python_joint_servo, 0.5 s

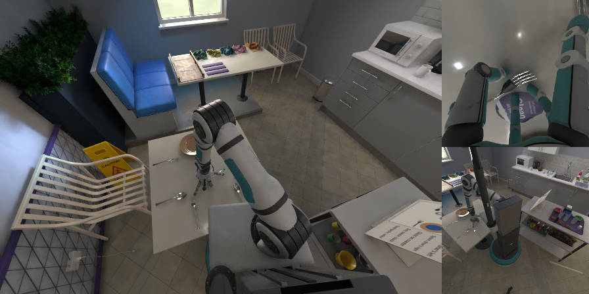R joints -34 54 114 1 12 0, 418 243 14, 0 0 -100, 84 54 0, 46, tips 0 -31 146, 110 -35 132, 18 25 146, -19 25 146, -113 -36 129. Torso joints 751. Base. Head -5 54. Camera 15 182 947, 58 -5 -81, -9 -100 0
arm.servo_j([-0.593, 0.941, 1.992, 0.017, 0.205, 0.007])
arm.gripper.move(0.046)
arm.move_thumb(0.000, -0.031, 0.146)
arm.move_index(0.110, -0.035, 0.132)
arm.move_middle(0.018, 0.025, 0.146)
arm.move_ring(-0.019, 0.025, 0.146)
arm.move_little(-0.113, -0.036, 0.129)
torso.move(0.751)
base.move(0.000, 0.000, 0.000)
head.move(-0.087, 0.943)

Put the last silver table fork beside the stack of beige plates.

arm.servo_j([-0.593, 0.946, 1.989, 0.019, 0.204, 0.005])
arm.gripper.move(0.031)
arm.move_thumb(0.000, -0.024, 0.146)
arm.move_index(0.113, -0.036, 0.129)
arm.move_middle(0.013, 0.018, 0.146)
arm.move_ring(-0.014, 0.020, 0.146)
arm.move_little(-0.112, -0.036, 0.129)
